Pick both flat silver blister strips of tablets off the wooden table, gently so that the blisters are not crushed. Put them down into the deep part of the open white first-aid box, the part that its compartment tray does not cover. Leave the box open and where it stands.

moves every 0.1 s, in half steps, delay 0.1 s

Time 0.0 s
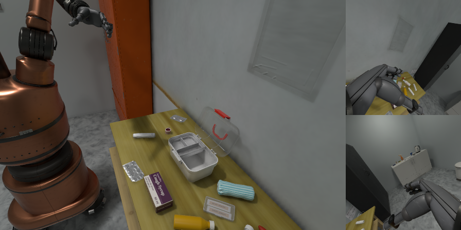C533 R372555318593528475471511405081t513490603i518589604m503590605r489590602e300476360 L442515392511532406402489485081t513510603i518411604m503411605r489410602e367473489

hold
Lm500501500
Li498500500m500516499r500509501
Li496500500m500537488r500536496
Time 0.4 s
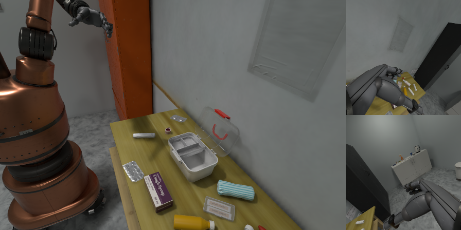C533 R372555318593528475471511405081t513490603i518589604m503590605r489590602e300476360 L442515392511532406402489485081t513510603i517411604m503414605r489412602e367473489

Li496500500m501547468r502554473
Li497500500m502536463r502545457
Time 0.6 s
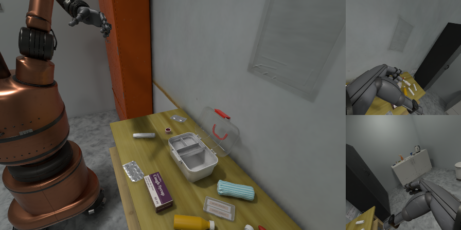C533 R372555318593528475471511405081t513490603i518589604m503590605r489590602e300476360 L442515392511532406402489485073t513510603i515411604m503437600r489433602e367473489

Lm501517472r502522462
Lr501504480
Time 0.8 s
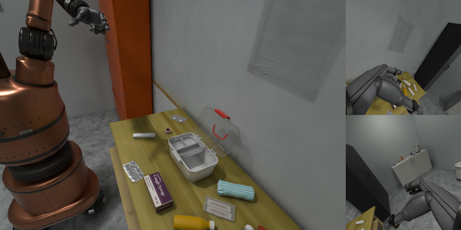C533 R372555318593528475471511405081t513490603i518589604m503590605r489590602e300476360 L442515392511532406402489485061t513510603i513411604m505463569r491467565e367473489

Lm500502494r500501493
Lt500499500i500501500m500500496r500499495
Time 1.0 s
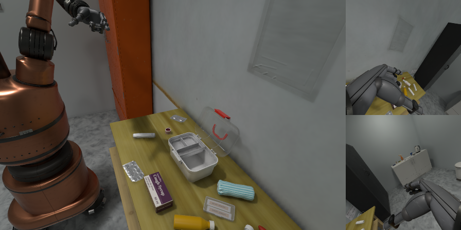C533 R372555318593528475471511405081t513490603i518589604m503590605r489590602e300476360 L442515392511532406402489485060t513510603i513411604m505464566r492467560e367473489

L507516510502498500500t500492501i499509500
L523540527504494502500t500490498i500509499
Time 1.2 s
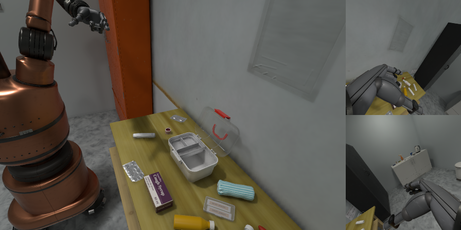C533 R372555317593528475471511405081t513490603i518589604m503590605r489590602e300476360 L442516393512532406402489484057t513508604i513414604m505464563r491466556e368473489

L536562542506492504500i500508496
L543576552508488504500t500494495i500505495
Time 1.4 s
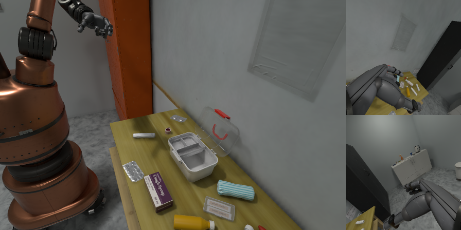C533 R372555317593528475471511405081t513490603i518589604m503590605r489590602e300476360 L445520396513534407402489482047t513502603i513420604m505463562r491466556e369474490

L547584557512484505500t500496500i500503500
L547586557514484505500t500493500i500506500m501500497r500500498
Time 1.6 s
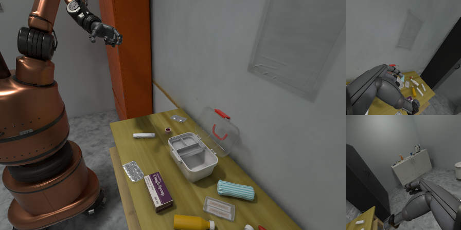C533 R372555318593528475471511405081t513490603i518589604m503590605r489590602e300476360 L452532404519538409404487475042t513498601i513424601m505463562r491466556e376477492

L547588559514482505500t500499499i500500499m501500500r501500500
L549588561516480507500t500496498i500503499m500500499r500500499
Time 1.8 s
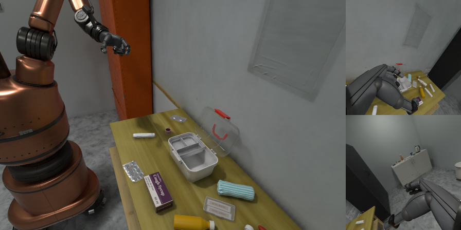C533 R372555317593528475471511405081t513490603i518589604m503590605r489590602e300476360 L457542410523543413406487469037t513495601i513427601m505463561r492466555e381478491

L549588561516478509500t500496498i500503499m500500498r500500498
L549586559516476507500t500496499
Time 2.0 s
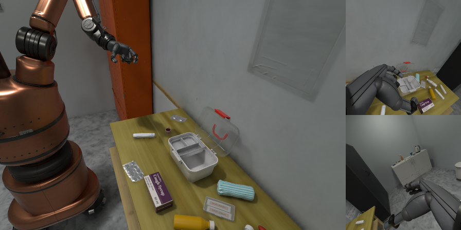C533 R372555318593528475471511405081t513490603i518589604m503590605r489590602e300476360 L461549415527547416408486463037t513494600i513426600m505463561r492466555e384478490

L549586559518476507500t500503500i500499499m500500501r500500501
L549588559518476507500t499506499i500495499m500500503e567520476
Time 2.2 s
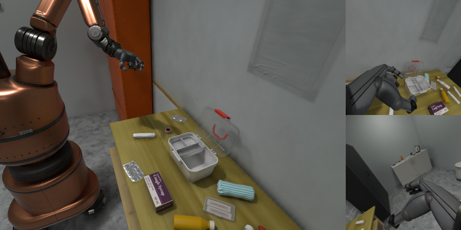C533 R372555318593528475471511405081t513490603i518589604m503590605r489590602e300476360 L468561423534554423413487452033t513492600i513429600m505463560r492466553e394479485

L549588561518476509500t500504499e568538494
L549588561518476509500t500503498r500500501
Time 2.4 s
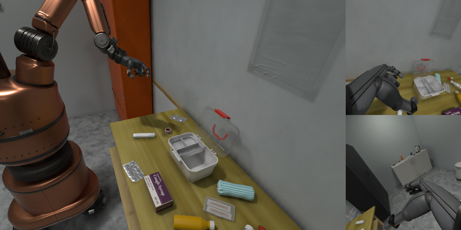C533 R372555317593528475471511405081t513490603i518589604m503590605r489590602e300476360 L473571430539560430418487444040t513497599i513425599m505463562r492466555e402483484

L549588561518476509500t500501499
L549590559518478509500
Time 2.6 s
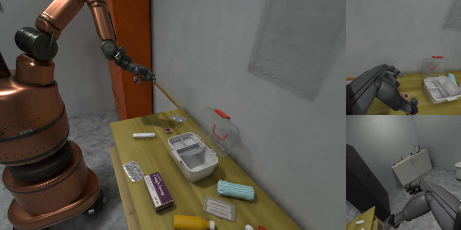C533 R372555318593528475471511405081t513490603i518589604m503590605r489590602e300476360 L479581437543565437424489436041t513497598i513424599m505463562r492466555e409490486

L549588557518478507500
L547588557516478507500e549580513
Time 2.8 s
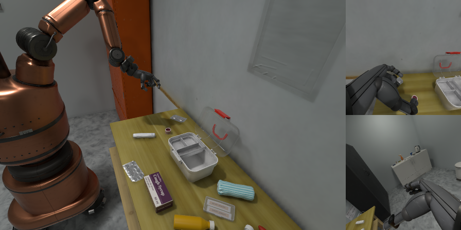C533 R372555317593528475471511405081t513490603i518589604m503590605r489590602e300476360 L483589441545569443428490432041t513497598i513424599m505463562r492466555e412494486

L547588557516478507500e541592524
L547588557516480507500e530604532
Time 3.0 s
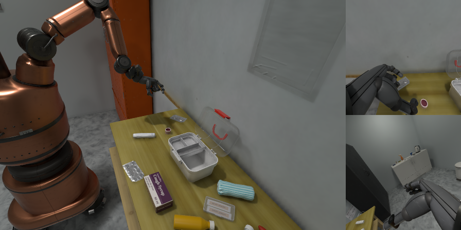C533 R372555317593528475471511405081t513490603i518589604m503590605r489590602e300476360 L488599448547573451434493425041t513497598i513424599m505463562r492466555e417502488

L547590555514482507500e522610531
L547588553512484505500e515614527
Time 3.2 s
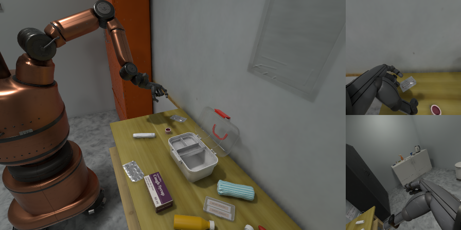C533 R372555318593528475471511405081t513490603i518589604m503590605r489590602e300476360 L495611456548578460441496419041t513497598i513424599m505463562r492466555e422520493

L542582546510486503500e516596509
L532574538508488502500e514576497
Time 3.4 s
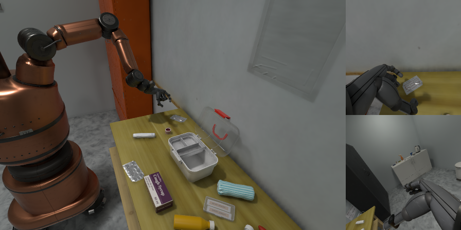C533 R372555318593528475471511405081t513490603i518589604m503590605r489590602e300476360 L500621461549580466445498416041t513497598i513424599m505463562r492466555e423531494

L521562525506492502500e513556491
L511554515
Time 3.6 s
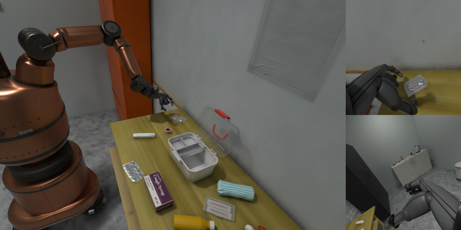C533 R372555318593528475471511405081t513490603i518589604m503590605r489590602e300476360 L502627464549581469448499415041t513497598i513424599m505463562r492466555e424535494

L506536506502498500500
L502514502
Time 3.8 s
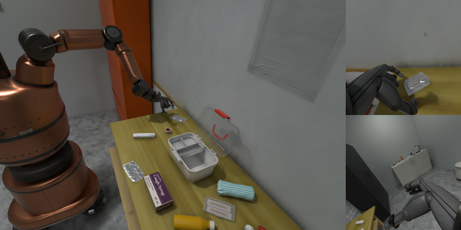C533 R372555317593528475471511405081t513490603i518589604m503590605r489590602e300476360 L503632465549582470448500414041t513497598i513424599m505463562r492466555e425540493

L500502500
hold
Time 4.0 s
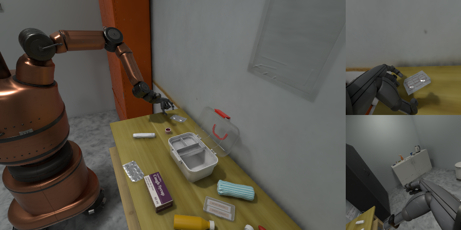C533 R372555318593528475471511405081t513490603i518589604m503590605r489590602e300476360 L503633465549582471449500414041t513497598i513424599m505463562r492466555e426542492

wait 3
L500496500
hold
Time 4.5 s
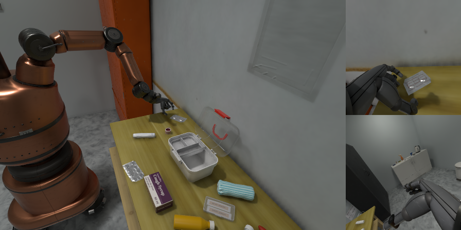C533 R372555318593528475471511405081t513490603i518589604m503590605r489590602e300476360 L503633465549582471449500414041t513497598i513424599m505463562r492466555e426542492

hold
L502500502
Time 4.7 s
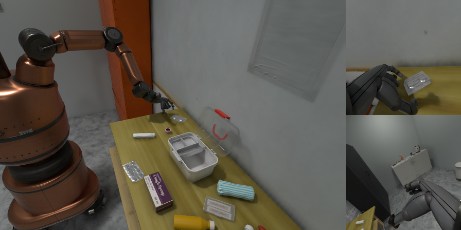C533 R372555318593528475471511405081t513490603i518589604m503590605r489590602e300476360 L503633465549582471449500414041t513497598i513424599m505463562r492466555e426542492

L515508511
L529518518
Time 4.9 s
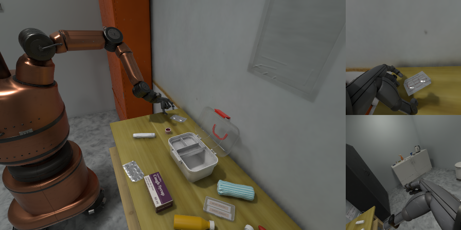C533 R372555317593528475471511405081t513490603i518589604m503590605r489590602e300476360 L504633466549582471449500414041t513497598i513424599m505463562r492466555e426543492

L533524518
L527524514
